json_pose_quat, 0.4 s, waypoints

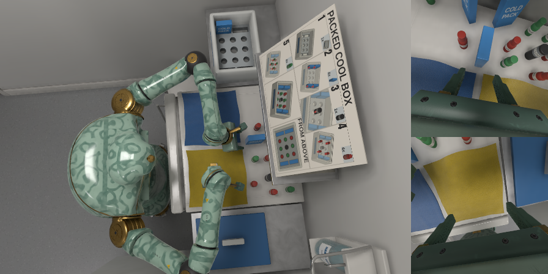R 458 -88 163, 0 0 -100, 0 -100 0, 110. L 578 92 86, 53 3 -85, 6 -100 0, 60. Base. Camera 423 -138 1277, 1 21 -98, 100 -5 0
{"right": {"position": [0.458, -0.088, 0.163], "rotation": [0.000, 1.000, 0.000, -0.001], "gripper": 0.110}, "left": {"position": [0.578, 0.092, 0.086], "rotation": [0.009, -0.960, -0.027, -0.278], "gripper": 0.060}, "base": [0.000, 0.000, 0.000]}

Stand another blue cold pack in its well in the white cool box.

{"left": {"position": [0.649, 0.097, 0.078], "rotation": [0.010, -0.959, -0.021, -0.282]}}
